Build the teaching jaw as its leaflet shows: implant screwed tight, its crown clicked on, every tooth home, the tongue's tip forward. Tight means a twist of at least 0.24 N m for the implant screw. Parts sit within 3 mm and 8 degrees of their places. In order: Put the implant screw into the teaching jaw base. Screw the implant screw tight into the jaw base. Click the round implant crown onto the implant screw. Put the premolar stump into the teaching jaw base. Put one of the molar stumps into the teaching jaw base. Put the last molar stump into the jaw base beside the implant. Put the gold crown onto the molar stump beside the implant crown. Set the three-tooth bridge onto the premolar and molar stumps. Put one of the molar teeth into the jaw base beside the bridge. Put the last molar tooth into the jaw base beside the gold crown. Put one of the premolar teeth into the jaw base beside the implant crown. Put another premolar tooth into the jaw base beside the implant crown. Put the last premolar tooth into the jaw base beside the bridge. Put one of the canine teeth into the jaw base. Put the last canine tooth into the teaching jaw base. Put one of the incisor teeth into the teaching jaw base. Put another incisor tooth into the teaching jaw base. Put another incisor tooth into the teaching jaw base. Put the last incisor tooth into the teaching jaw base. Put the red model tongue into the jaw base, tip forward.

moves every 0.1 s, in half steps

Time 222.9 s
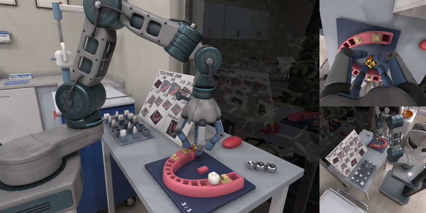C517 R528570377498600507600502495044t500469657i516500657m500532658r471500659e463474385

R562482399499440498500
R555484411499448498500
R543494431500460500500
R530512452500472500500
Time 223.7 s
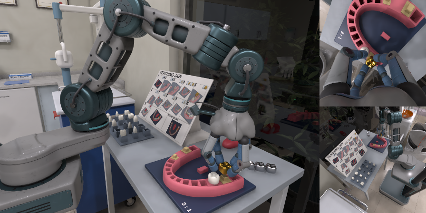C517 R540572358496600506594502534044t500469657i516500657m500532658r471500659e479480372

hold
hold
hold
Rt500482501m500510501
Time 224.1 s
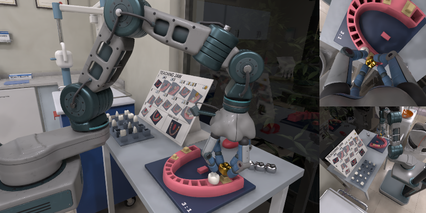C517 R540573358496600506594502534045t500468657i516500657m500532658r471500659e479480372

Rt500478503m500514503
Rt500478502m500514502
Rt500479499m500513501
Rt500484498m500511500
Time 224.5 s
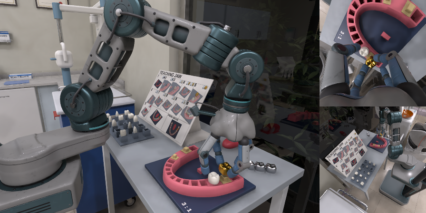C517 R540573358496600506594502534090t500439659i516500657m500548660r471500659e479480372

Rt500489498m500511499
Rm500511499
hold
hold
